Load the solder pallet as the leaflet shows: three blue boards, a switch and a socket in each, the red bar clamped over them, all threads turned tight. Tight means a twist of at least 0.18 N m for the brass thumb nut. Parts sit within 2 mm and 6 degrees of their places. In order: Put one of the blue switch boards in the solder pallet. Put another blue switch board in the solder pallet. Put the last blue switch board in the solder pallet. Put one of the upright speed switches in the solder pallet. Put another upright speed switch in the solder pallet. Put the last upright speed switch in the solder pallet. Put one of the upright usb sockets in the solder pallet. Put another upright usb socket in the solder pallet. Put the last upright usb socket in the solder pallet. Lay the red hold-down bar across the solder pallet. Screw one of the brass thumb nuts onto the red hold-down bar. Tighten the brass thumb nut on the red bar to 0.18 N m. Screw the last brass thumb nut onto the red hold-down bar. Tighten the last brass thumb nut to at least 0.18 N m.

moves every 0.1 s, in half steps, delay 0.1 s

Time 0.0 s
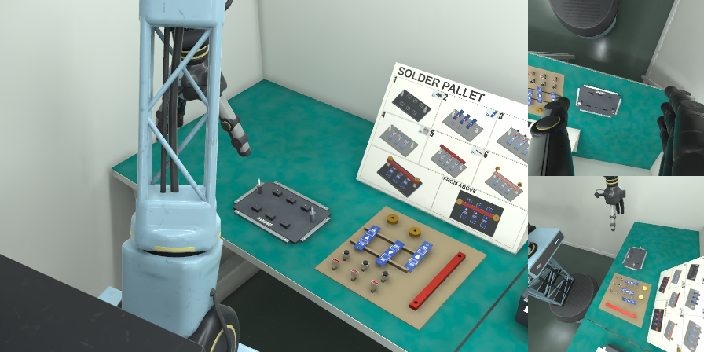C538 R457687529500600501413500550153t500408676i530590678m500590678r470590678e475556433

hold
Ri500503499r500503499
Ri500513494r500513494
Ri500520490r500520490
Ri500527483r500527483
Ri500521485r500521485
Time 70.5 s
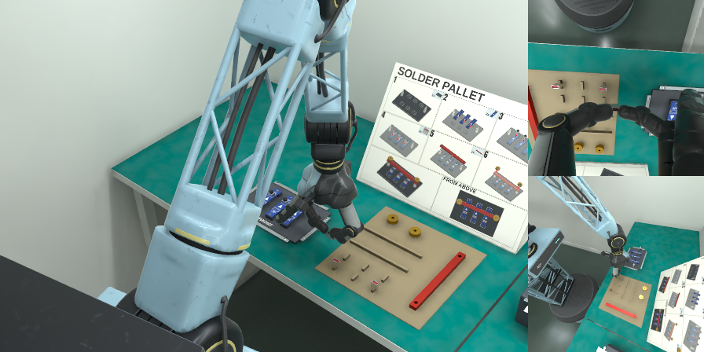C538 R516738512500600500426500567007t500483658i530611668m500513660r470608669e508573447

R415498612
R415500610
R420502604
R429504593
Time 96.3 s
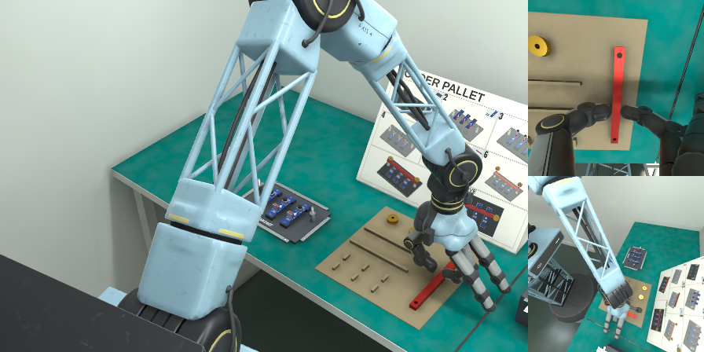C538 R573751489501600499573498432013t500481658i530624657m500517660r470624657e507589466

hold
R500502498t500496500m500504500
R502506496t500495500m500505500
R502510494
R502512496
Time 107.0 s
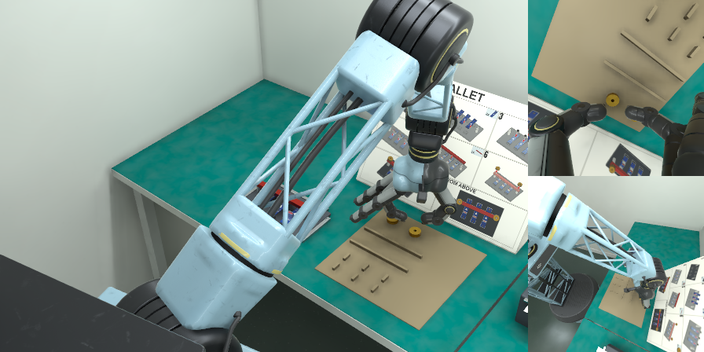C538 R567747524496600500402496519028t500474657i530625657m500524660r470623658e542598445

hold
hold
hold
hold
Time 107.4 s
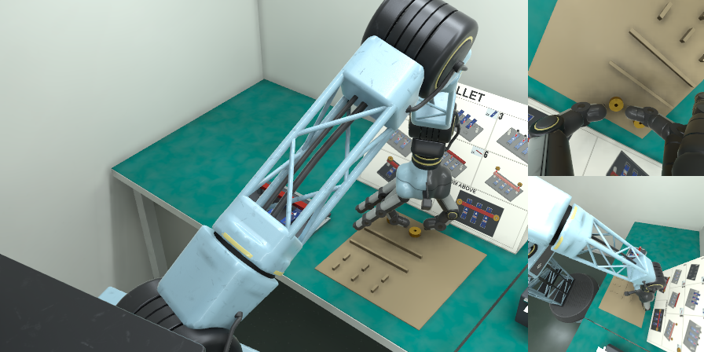C538 R568750524496600500402496517028t500474657i530625657m500524660r470623658e543600446

hold
R498502500
R496506502
R496508504500498500500
R498510502
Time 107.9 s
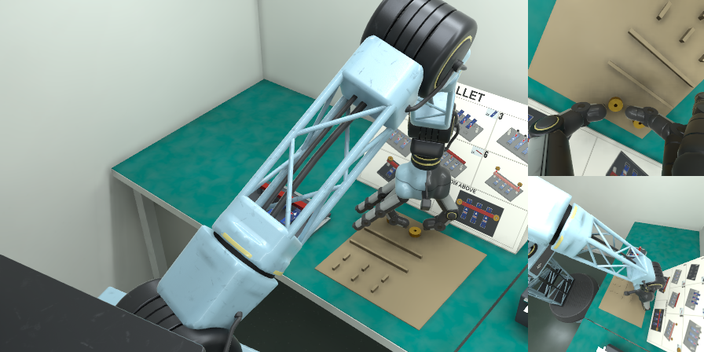C538 R567750524496600500402496518028t500474657i530625657m500524660r470623658e543600446

R500512500
R500512500
R500510500
R500506500
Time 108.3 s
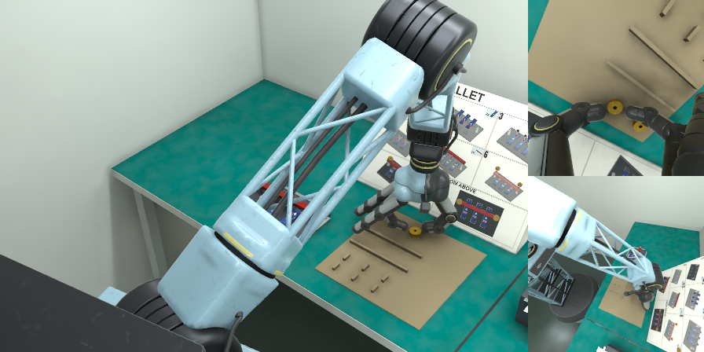C538 R567752525496600500401496517028t500474657i530625657m500524660r470623658e544602447

hold
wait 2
Rt500502500m500497500
Rt500504500m500495500
hold
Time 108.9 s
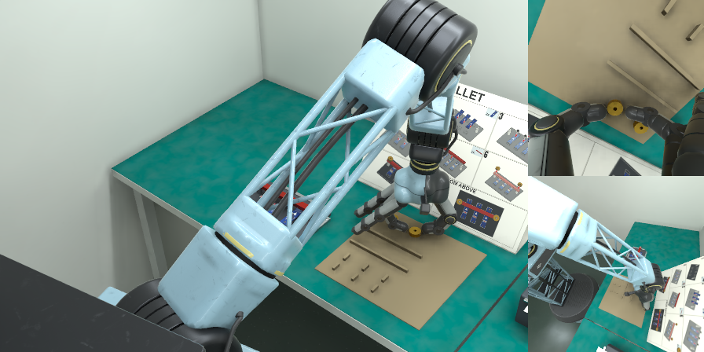C538 R567753525496600500401496517027t500474657i530625657m500524660r470623658e544602447

Rt500504500m500495500
Rm500495500
Rt500503500m500499500
Rt500500499i500498502m500497498r500501499
Ri500493506m500496498r500497502
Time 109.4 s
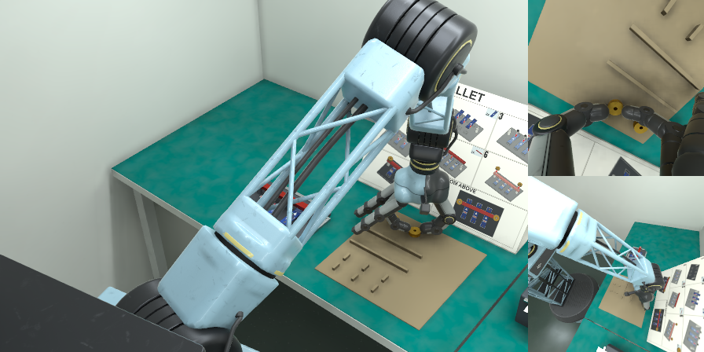C538 R567753525496600500401496517018t500477658i530625657m500519661r470623658e544602447

Rt500500499i500493506r500495505
Rt500502499i500492506m500495498r500495504
Ri500492506r500497502
Rt500503499i500492506r500496503
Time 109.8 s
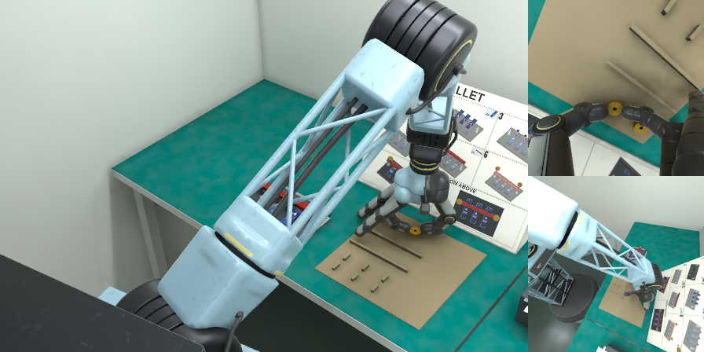C538 R567753525496600500401496517019t500477657i530616664m500518660r470617664e544602447

Ri500492505r500494504
Ri500495503
R500498500
R500494500i500497501r500496503
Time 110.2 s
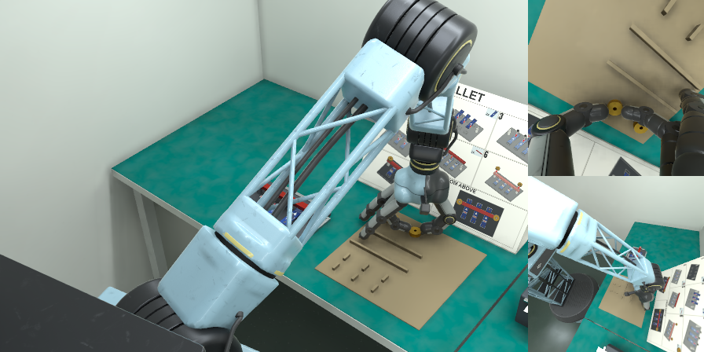C538 R567753525496600500401496517018t500477658i530608669m500518660r470611668e544602447

R494486502500494500500
R484478505500484500500
R457460511502460500500r500499500
R428440518500432500500r500501499
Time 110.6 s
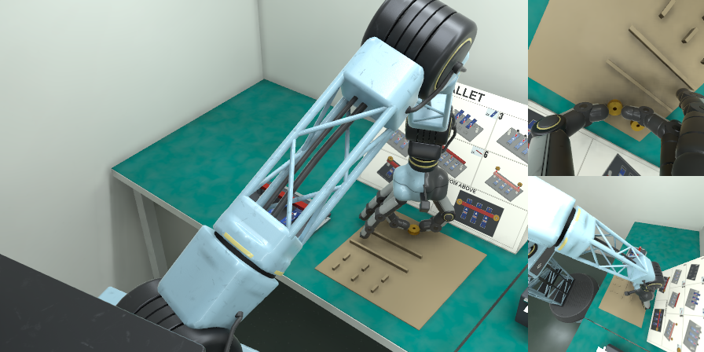C538 R566751525496600500401496512018t500477658i530605671m500518660r470608670e543601447

R404440525500410500500
R394460528500398500500r500498501
R390484527500394502500
R390494527500394502500
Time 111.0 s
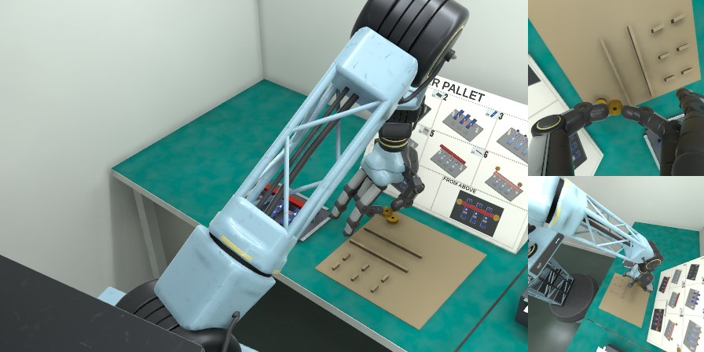C538 R549741529497600499410497457018t500477658i530605670m500518660r470608670e540595444

R388498527500394502500
R389500529500396500500
R396500526500402500500
R404500525500412502500
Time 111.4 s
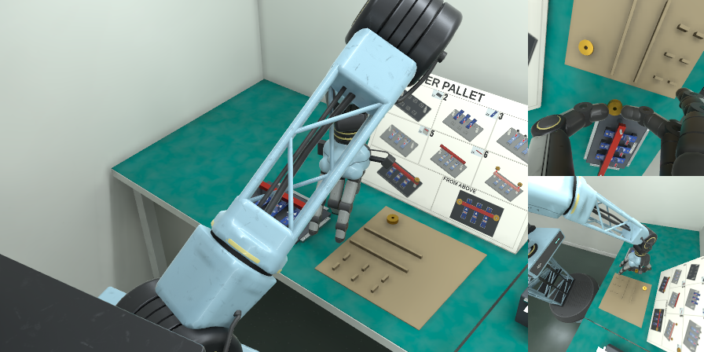C538 R524740535500600497471497404018t500477658i530605670m500518660r470606671e537598450

R433500515500436502500
R461500509500464502500
R484500503500486500500
hold
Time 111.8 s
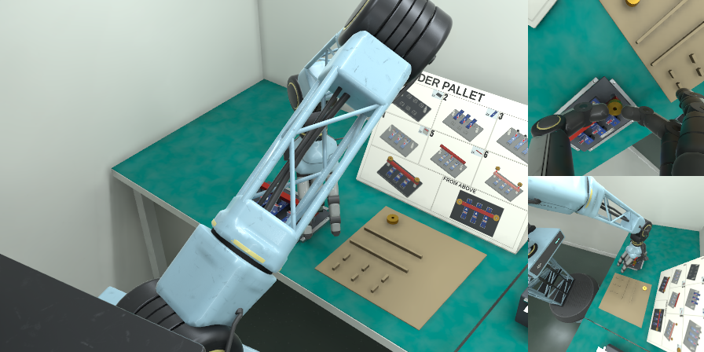C538 R512740538501600496509496400018t500477658i530605670m500518660r470606671e537600453

hold
hold
hold
R500502500
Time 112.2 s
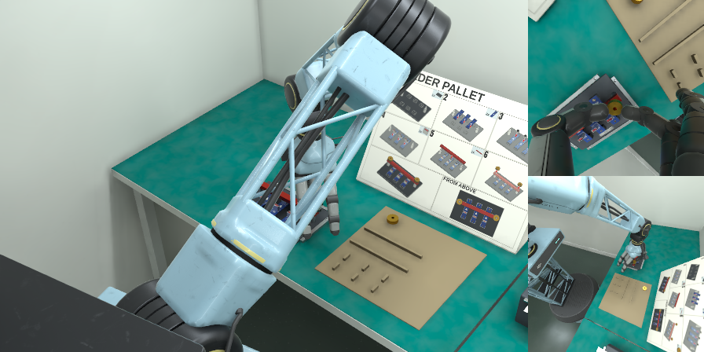C538 R512740538501600496511496401018t500477658i530605670m500518660r470606671e537600454

R498504500502498500500
R498506498
R498506498
R500508500
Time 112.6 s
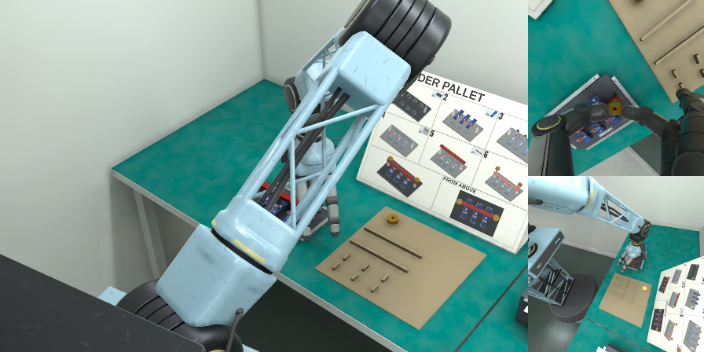C538 R511741538501600497511497401018t500477658i530605670m500518660r470606671e537600454

R502510502
R502506500
hold
hold
hold
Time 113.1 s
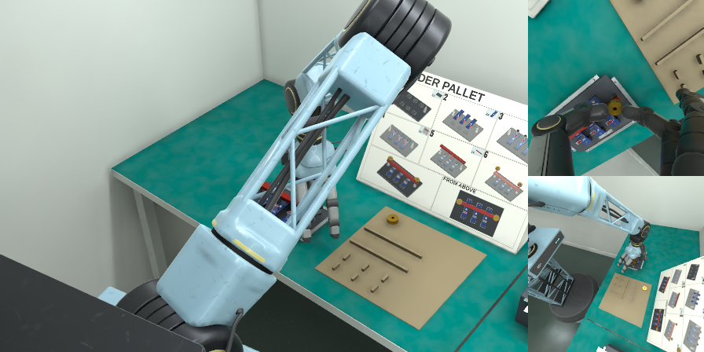C538 R511742538501600497511497401018t500477658i530605670m500518660r470606671e537601454

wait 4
R500500500500524500500t500504498
R500500500498550500500t500505498i500497502m500493497r500496502
R500500500498576500500i500496503m500492497r500494503
R500500500500592500500t500506498i500495503r500493504
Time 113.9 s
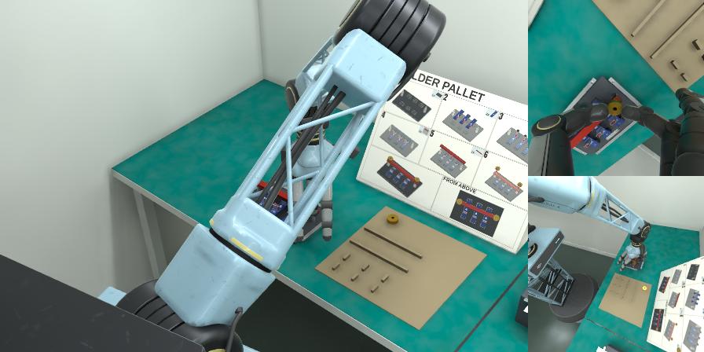C538 R511742538499600496482496402018t500477658i530603672m500518660r470602672e534599455

R500500500500604500500i500493504r500494503
R500500500500608500500i500494503r500495502
R500500500498608500500
R498500500498608500500
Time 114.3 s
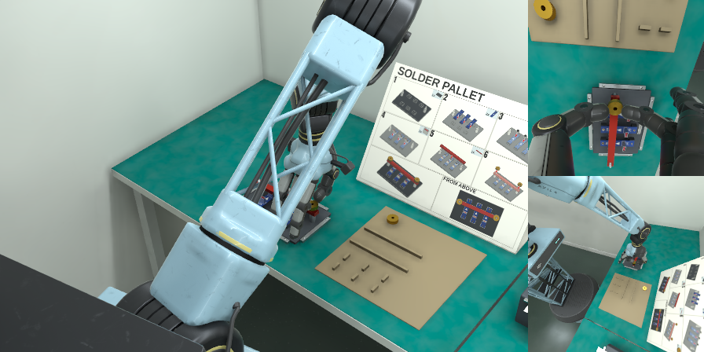C538 R511742538497600498427497432018t500477658i530597675m500519661r470596676e528594457

R498502500498608500500
R498500500500606498500
R498500500500606498500
R498500500500608498500
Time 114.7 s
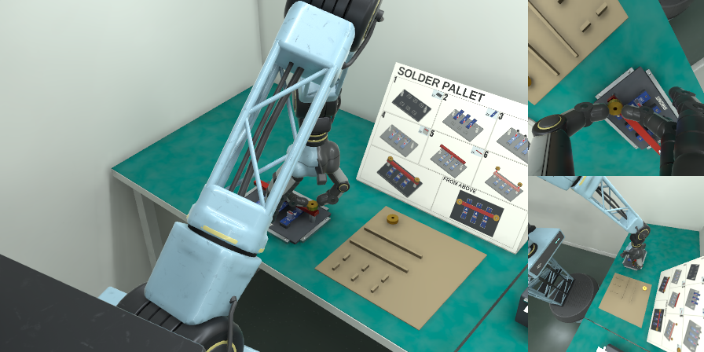C538 R511742539496600500400496500018t500477658i530596676m500518661r470595676e518589459

R498500500500612500500
R498500500498612500500
R498500500498612500500
R498500500498612500500
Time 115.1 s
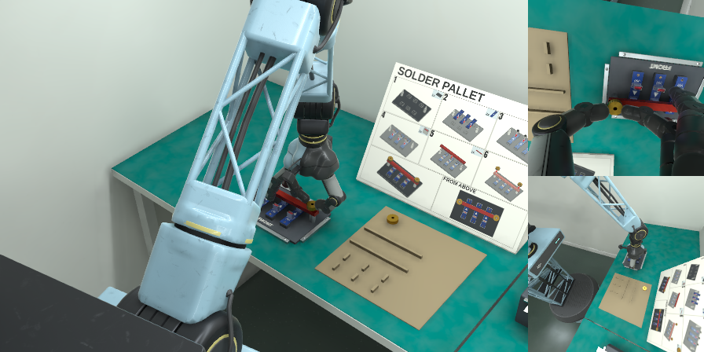C538 R511742539497600503436496577018t500477658i530596676m500518661r470595676e504585464

R498500500500612498500
R500500500500612498500
R500500500500612498500
R500500500500612498500
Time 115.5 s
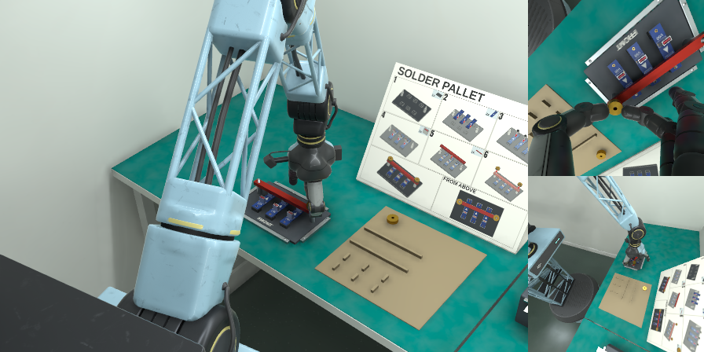C538 R511742539500600504499496600018t500477658i530596676m500518661r470595676e494583466

R500500500500612498500
R498500500500612500500
R500500500500612500500
R500502500500612500500
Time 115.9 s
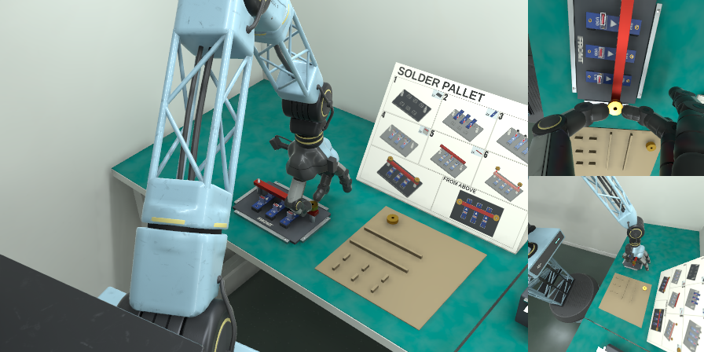C538 R511742539502600503570497571018t500477658i530596676m500518661r470595676e481583471

R498502500498612498500
R498502500498612498500
R498502500498610498500
R498502500500608498500
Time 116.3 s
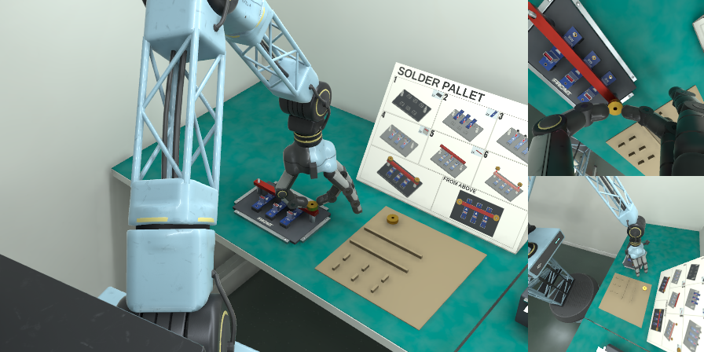C538 R511743539503600500600497491018t500477658i530596676m500519661r470595676e465587476

R500502500500608500500
R500502500500608500500
R500502500500606500500
R498500500500606498500
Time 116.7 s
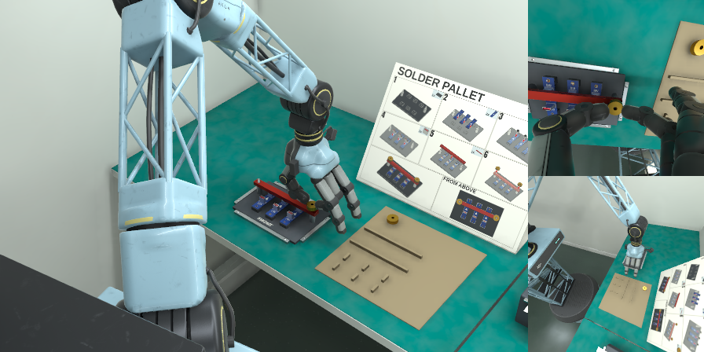C538 R511743538502600498566497425018t500478658i530596676m500519661r470595676e455591480

R498502500500606498500
R498500500500606500500
R500500500500606500500
R500500500500604500500
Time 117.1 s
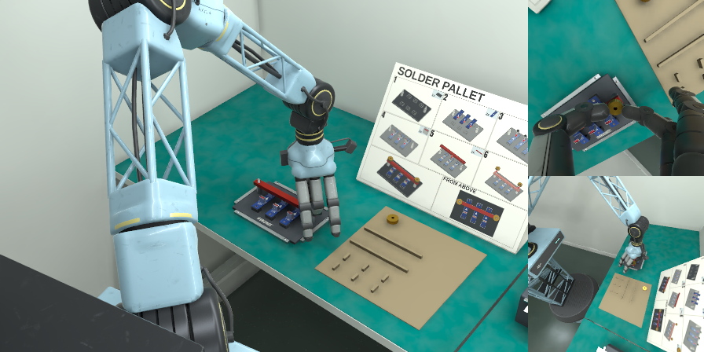C538 R510743538500600497507497400018t500478658i530596676m500519661r470595676e448595482

R500500502500602500500
R500500500500602500500e459534515
R500500500500578500500
R500500500498538498500
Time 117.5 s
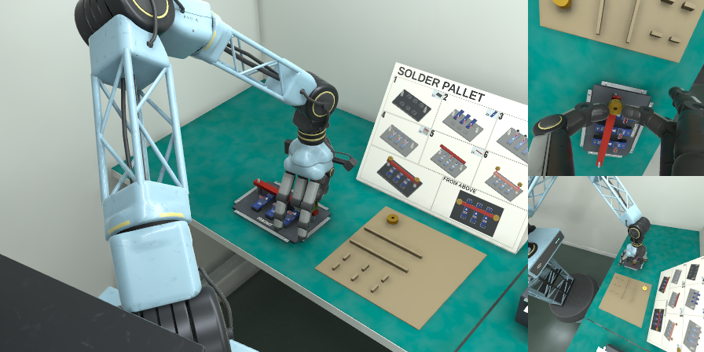C538 R510743539498600498440497420018t500478658i530596676m500519661r470595676e441601485

hold
hold
Rt500504497i500499501r500499501
Rt500502499i500499500m500496498
R500500500500496500500t500499500i500500499m500500501r500500499
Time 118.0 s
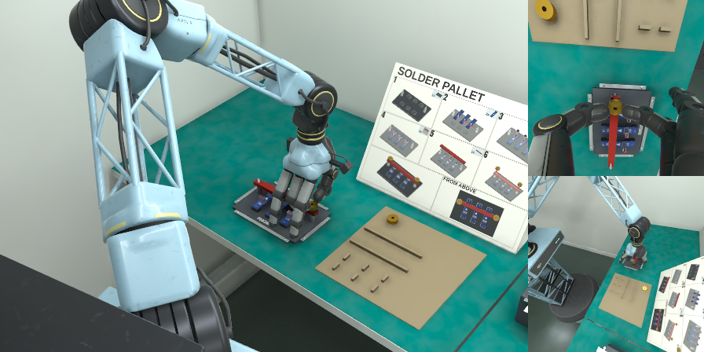C538 R510743539498600497434497425018t500478658i530596676m500519661r470595676e438604486

R500500500500492500500i500501500m500501500r500500499
R500500500500484500500i500501500
R500500498500464500500t500498500m500502500r500501500
R500500498500440502500t500497500i500511494m500504500r500513494
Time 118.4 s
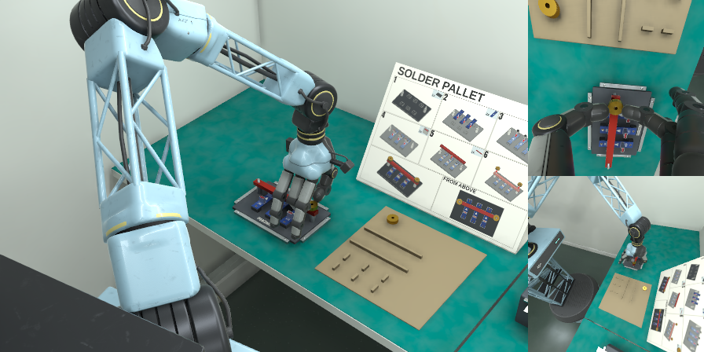C538 R510743539498600497440497420019t500477658i530596676m500519661r470595675e439603486

R500500498500418502500t500499500i500517490m500503499r500517491
R502500500500404500500i500519488r500521487
R500500500500396500500i500516489m500500499r500517488
R500500500500394500500i500512491
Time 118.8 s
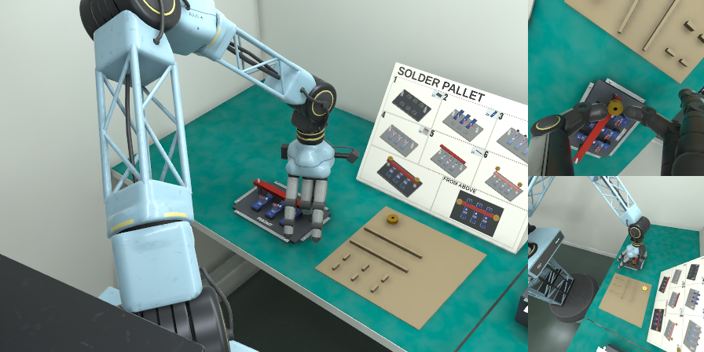C538 R510743538500600496485496401024t500475658i530611667m500522660r470611667e444599484

R502500500500394500500i500508494r500507495
R500500500500394502500i500504496r500504497
R500498500500394502500i500502498
R502498500500394502500e543476483
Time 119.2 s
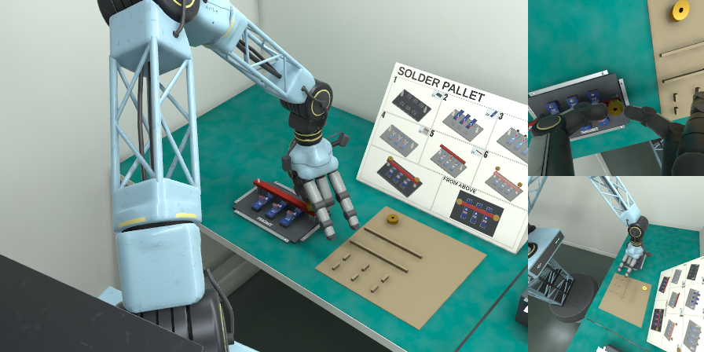C538 R510743539502600497556496417024t500476658i530623658m500522660r470624657e453593481

R500498500500392500500
R500500500500390500500
R500500500500390500500
R502500498500390502500
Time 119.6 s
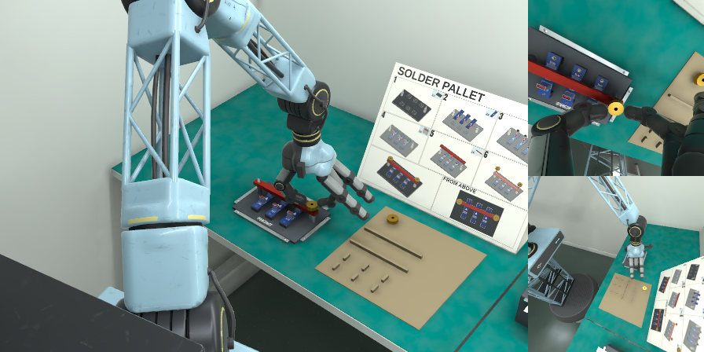C538 R511743539504600499599496488023t500476658i530624657m500522660r470625657e465587476

R498498500500390502500
R500498498500390502500
R500498500500390502500
R500500500500390502500
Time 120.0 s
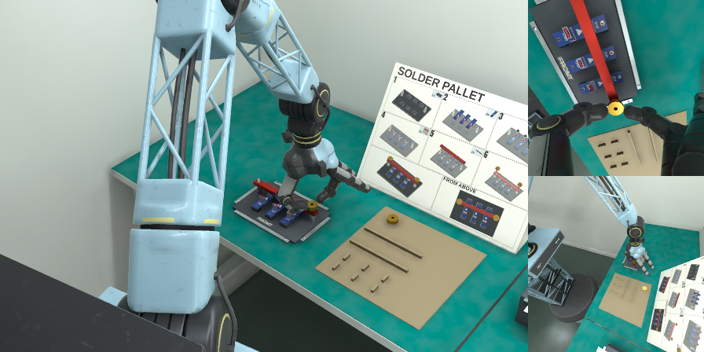C538 R511743539503600502585496553023t500476658i530624657m500522660r470625657e475584473

R500500500500392502500
R500500500500392502500
R500500500500390502500
R500500500500390502500
